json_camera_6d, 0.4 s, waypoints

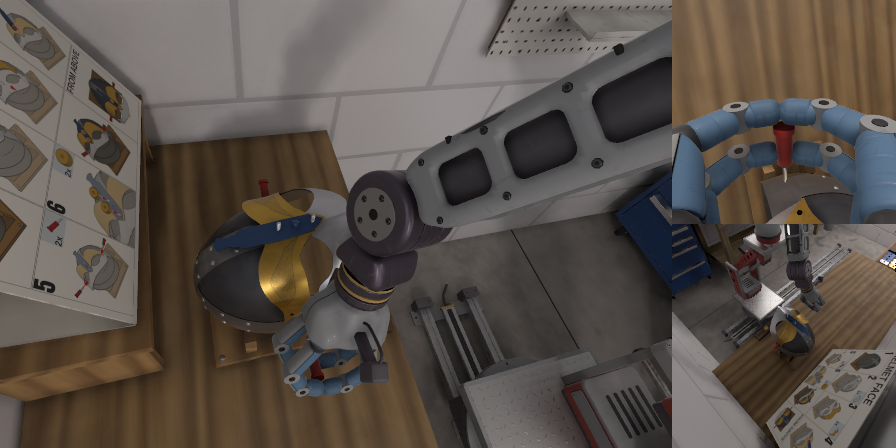R -27 189 486, -34 80 49, -90 -13 -42, 0, tips 18 -9 130, 18 4 130, -18 13 131, -18 -12 131. Base. Camera 702, 15 -53 -83
{"arm": {"position": [-0.027, 0.189, 0.486], "rotation": [0.275, 0.583, -0.764, -0.898, -0.128, -0.421], "gripper": 0.000, "thumb": [0.018, -0.009, 0.130], "index": [0.018, 0.004, 0.130], "middle": [-0.018, 0.013, 0.131], "ring": [-0.018, -0.012, 0.131]}, "base": [0.000, 0.000, 0.000]}

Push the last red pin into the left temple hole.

{"arm": {"position": [-0.044, 0.173, 0.499], "rotation": [0.299, 0.610, -0.734, -0.905, -0.064, -0.422], "gripper": 0.000, "thumb": [0.018, -0.007, 0.129], "index": [0.018, 0.002, 0.129], "middle": [-0.018, 0.009, 0.129], "ring": [-0.018, -0.009, 0.129]}, "base": [0.000, 0.000, 0.000]}
